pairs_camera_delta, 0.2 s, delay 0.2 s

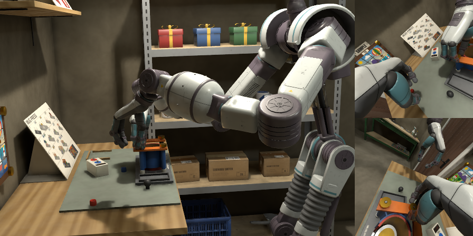R -147 104 1739, 2 98 18, -25 18 -95, 22, tips 21 35 153, 34 76 155, 9 79 155. L -166 87 1504, 3 98 21, 93 5 -36, 34, tips 21 -31 153, 34 -86 154, 9 -85 154. Base. Camera 623, -3 -98 -22

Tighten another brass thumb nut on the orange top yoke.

R: position x=+0 y=+1 z=+3 grip=-19 thumb thumb_x=+3 thumb_y=+33 thumb_z=-13 index index_x=-2 index_y=-15 index_z=-6 middle middle_x=-1 middle_y=-16 middle_z=-7 | L: position x=+0 y=+0 z=+0 grip=+1 thumb thumb_x=+0 thumb_y=+0 thumb_z=+0 middle middle_x=+0 middle_y=+0 middle_z=+0 | base forward=+0 left=+0 turn_left=+0.0
